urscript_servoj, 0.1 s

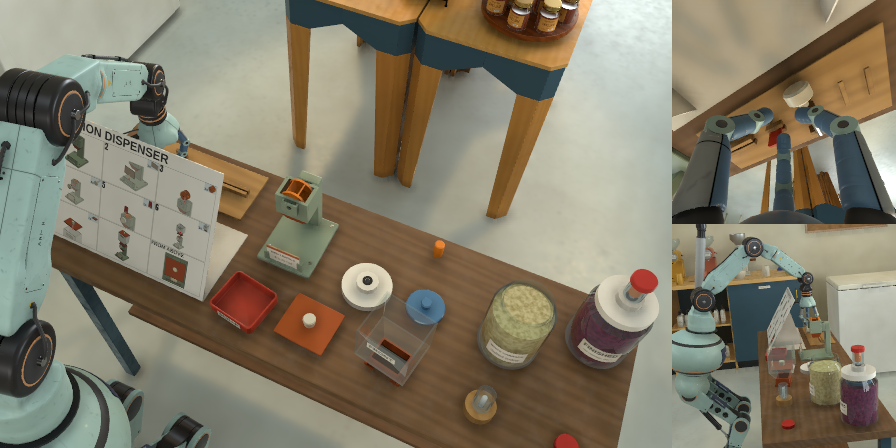R joints -14 35 87 -4 48 -14, 528 135 84, 2 0 -100, 87 50 2, 30, tips 0 -23 147, 20 11 147, -20 11 147. Torso joints 210. Base. Camera -179 -622 1203, 53 24 -82, 44 -90 2
servoj([-0.2451, 0.6025, 1.5127, -0.0669, 0.8328, -0.2385])
rq_move(200)
set_thumb([0.000, -0.023, 0.147])
set_index([0.020, 0.011, 0.147])
set_middle([-0.020, 0.011, 0.147])
set_torso([0.210])
set_base([0.000, 0.000, 0.0000])

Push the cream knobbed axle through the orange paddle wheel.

servoj([-0.2463, 0.6130, 1.5064, -0.0534, 0.8509, -0.2512])
set_middle([-0.021, 0.012, 0.147])
set_base([0.000, 0.000, 0.0001])
